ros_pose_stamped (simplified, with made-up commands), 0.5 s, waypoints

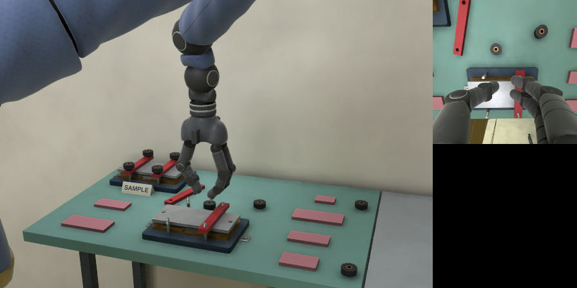R 676 11 896, 0 0 -100, 41 -91 0, 22, tips 0 -23 177, 15 21 178, -15 21 178. Base. Camera -57 -875 1376, 62 72 -31, 75 -66 -2
pose: {position: {x: 0.6760, y: 0.0106, z: 0.8955}, orientation: {x: 0.978, y: 0.209, z: 0.001, w: 0.002}}
gripper: {position: 0.0217}
thumb: {thumb_x: 0.0000, thumb_y: -0.0229, thumb_z: 0.1769}
index: {index_x: 0.0152, index_y: 0.0211, index_z: 0.1779}
middle: {middle_x: -0.0152, middle_y: 0.0214, middle_z: 0.1781}
base: {forward: 0.0000, left: 0.0000, turn_left: 0.000}

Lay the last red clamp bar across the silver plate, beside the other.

pose: {position: {x: 0.7373, y: 0.1671, z: 0.8605}, orientation: {x: 0.994, y: 0.108, z: 0.001, w: 0.004}}
gripper: {position: 0.0220}
index: {index_x: 0.0152, index_y: 0.0212, index_z: 0.1782}
middle: {middle_x: -0.0152, middle_y: 0.0215, middle_z: 0.1784}
base: {forward: 0.0000, left: -0.0001, turn_left: -0.001}
